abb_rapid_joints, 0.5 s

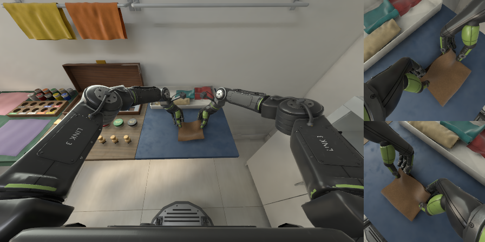R joints 83 23 -109 54 120 -58 12, 551 -110 836, -59 23 -77, 79 34 -51, 9, tips 15 35 124, 21 59 125, 4 59 125, -13 57 121, -28 60 109. L joints 89 4 -131 45 144 -49 11, 563 6 830, -56 -23 -80, -81 34 48, 3, tips 15 -38 124, 21 -57 126, 4 -56 125, -12 -55 121, -27 -57 109. Torso joints 425. Base. Head 0 49. Camera 104 -1 1391, 66 0 -75, 0 -100 0
T_ROB_R: MoveAbsJ [82.8,23.1,-108.7,54.1,120.4,-58.2,12.1], vmax, fine, tool0;
T_ROB_R: g_MoveTo 9.1;
T_ROB_R: Set_thumb [15.2,35.0,124.0];
T_ROB_R: Set_index [21.1,59.1,125.1];
T_ROB_R: Set_middle [3.9,59.1,124.9];
T_ROB_R: Set_ring [-12.6,56.8,121.4];
T_ROB_R: Set_little [-27.6,59.7,109.2];
T_ROB_L: MoveAbsJ [88.7,4.4,-130.6,45.0,143.6,-49.0,10.9], vmax, fine, tool0;
T_ROB_L: g_MoveTo 3.1;
T_ROB_L: Set_thumb [15.2,-38.0,124.3];
T_ROB_L: Set_index [20.8,-56.5,125.7];
T_ROB_L: Set_middle [3.9,-55.6,125.0];
T_ROB_L: Set_ring [-12.4,-54.5,121.3];
T_ROB_L: Set_little [-27.5,-56.5,109.2];
Set_torso [425.1];
Set_base [0.0,0.0,0.0];
Set_head [0.1,48.7];

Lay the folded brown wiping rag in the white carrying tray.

T_ROB_R: MoveAbsJ [83.8,24.7,-109.1,57.0,119.5,-56.6,13.1], vmax, fine, tool0;
T_ROB_R: g_MoveTo 25.2;
T_ROB_R: Set_thumb [15.1,26.0,124.1];
T_ROB_R: Set_index [21.1,66.7,125.0];
T_ROB_R: Set_middle [3.9,67.1,124.8];
T_ROB_R: Set_ring [-12.7,68.0,121.4];
T_ROB_R: Set_little [-27.6,69.7,109.2];
T_ROB_L: MoveAbsJ [89.4,8.1,-126.5,51.9,135.2,-44.9,15.5], vmax, fine, tool0;
T_ROB_L: g_MoveTo 25.3;
T_ROB_L: Set_thumb [15.1,-25.9,124.2];
T_ROB_L: Set_index [20.9,-67.4,124.9];
T_ROB_L: Set_middle [4.0,-67.7,125.0];
T_ROB_L: Set_ring [-12.4,-68.0,121.3];
T_ROB_L: Set_little [-27.5,-69.6,109.3];
Set_base [0.1,-0.1,0.0];
